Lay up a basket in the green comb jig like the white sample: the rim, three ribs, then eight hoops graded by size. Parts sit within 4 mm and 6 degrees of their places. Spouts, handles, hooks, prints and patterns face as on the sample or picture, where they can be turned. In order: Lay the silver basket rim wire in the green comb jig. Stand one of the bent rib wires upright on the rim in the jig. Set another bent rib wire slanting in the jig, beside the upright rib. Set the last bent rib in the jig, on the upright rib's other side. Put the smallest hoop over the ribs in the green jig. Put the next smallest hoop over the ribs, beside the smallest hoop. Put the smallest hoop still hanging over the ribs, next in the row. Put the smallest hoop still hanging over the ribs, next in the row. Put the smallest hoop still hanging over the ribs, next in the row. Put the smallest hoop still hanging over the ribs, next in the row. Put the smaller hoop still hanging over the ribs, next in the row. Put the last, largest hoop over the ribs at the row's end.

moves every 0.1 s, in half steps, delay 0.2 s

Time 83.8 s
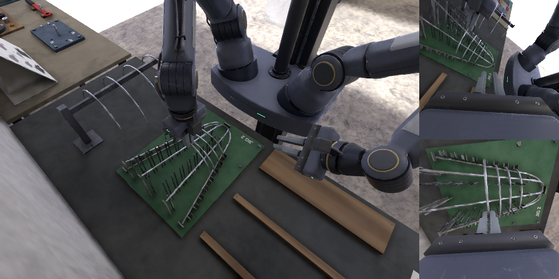C554 R478639349500600500566500575004e479541418 L537621339440551562542455579013e625550344

hold
R500498503
Re493502501
hold
hold
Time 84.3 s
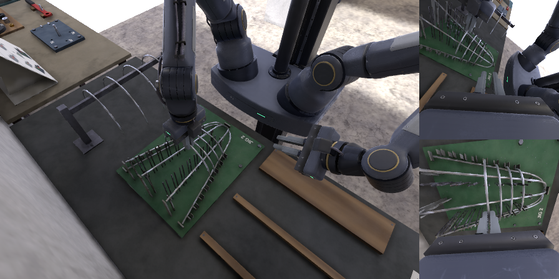C554 R478641349500600500566500575004e479542417 L538621339440551562542455579013e625550344

hold
hold
hold
R501498504
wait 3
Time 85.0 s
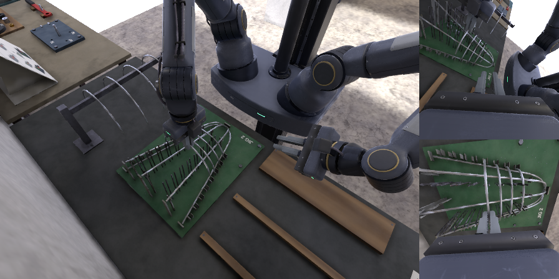C554 R478641349500600500566500575004e478542417 L537621339440551562542455579013e625550344

R500508503498500501500
R500518503
R500524503
R500524503
R500522503
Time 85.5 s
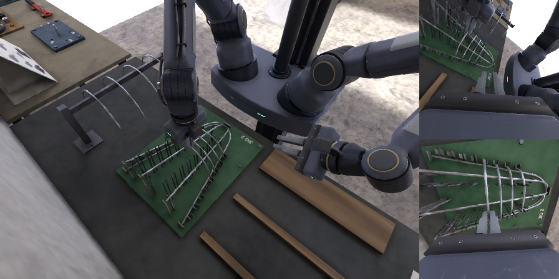C554 R478643350500600500566501575004e478542416 L537621339440551562542455579013e625550344

R500518503
R500510503
hold
hold
